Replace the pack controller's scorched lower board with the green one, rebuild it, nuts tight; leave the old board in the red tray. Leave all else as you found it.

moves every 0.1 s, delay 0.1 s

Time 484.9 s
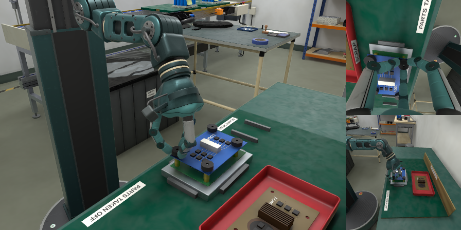C527 R507584384500600500455500589020t500482652i516509652m484509651e454522449

R500500501500533500500t500519490i477486485m521487486
R500501501501546500500t500522488i473484481m525486483
R500501501501552500500
R501500501500555500500
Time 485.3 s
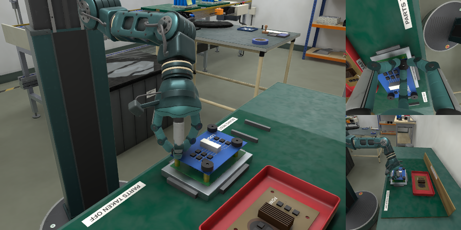C527 R507584384500600501504499600018t500483652i515509651m485509651e458521447

R501500500500557501500i475485483
R500500500500558501500
R500500502501557500500i473484482m522487485
R500500502501547500500
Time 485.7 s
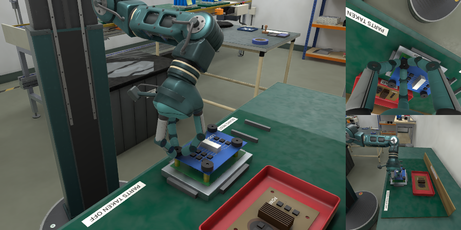C527 R507584383500600499569500572017t500484651i517510652m487508650e469516439

R500500503500526500500
hold
R501500503501504500500t500519489i471482481
hold
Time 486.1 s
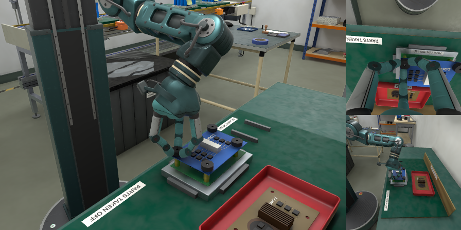C527 R507584383500600499592500540017t500485651i518510652m487508650e475511434

hold
R501500502t500511495i483489491m513493493
R501500501t500501500i498499500m501499500
Rt500499500i501500500m499500500
Rt500498500m499501500
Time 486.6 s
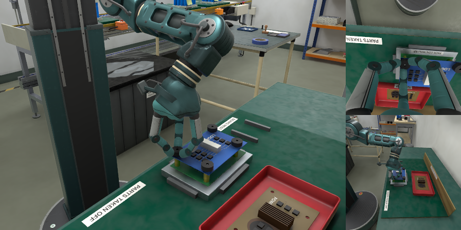C527 R507584383500600500592500540018t500485651i519511652m486508651e475511433

Rt500497499i500500499m499501499
Rt500497500i501501500m498501500
Rt500492500i505503500m494504500
R500500500t500490501i506503500m493504501
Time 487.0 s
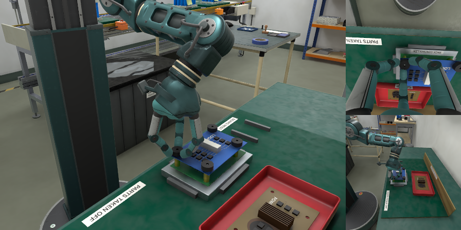C527 R507584383500600500593500538023t500481651i520511652m484509651e475511433

Ri503502500m495503501
Rt500497501m497502501
R500500500i499499500
hold
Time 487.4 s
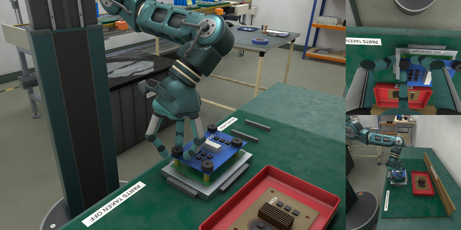C527 R507584383500600500593500537038t500472652i524514652m477513652e475510433

Rm499500501
hold
R500499500t500497500i503502500m497502500
R500492500500499500500t500491500i508504500m492504500
R499485500500497500500t500486500i512507500m488507500
R498478502500496500500t500483500i515509500m485509500
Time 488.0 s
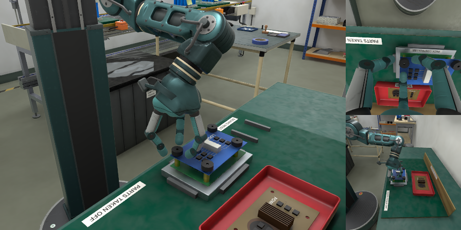C527 R507582383500600500592500538048t500467653i528516652m472516652e475511433

R495473504500497500500t500483500i516509500m484509500
R491475508500497500500t500488500i512507500m488507500
R488480510500497500500t500493500
R488486509500496500500
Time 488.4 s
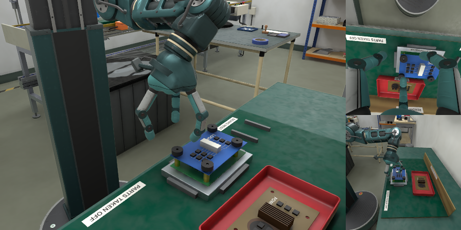C527 R505572385501600500591500542083t500449653i543525652m457525653e471514437

R492492507
R496497504500498501500
R499499500
hold
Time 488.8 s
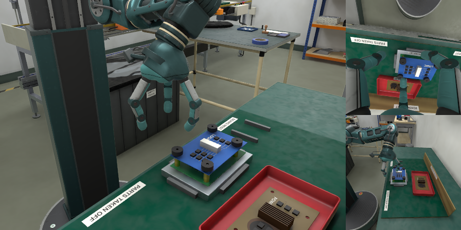C527 R501568388500600499588500547089t500447653i546526652m454526653e467517440

hold
hold
hold
hold
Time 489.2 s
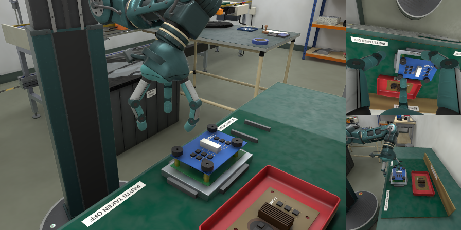C527 R501568388500600499588500547089t500447653i546526652m454526653e467517440

hold
hold
hold
hold
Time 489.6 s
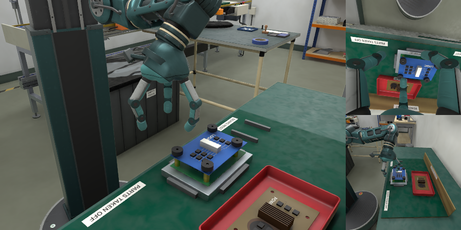C527 R501568388500600499588500547089t500447653i546526652m454526653e467517440

done
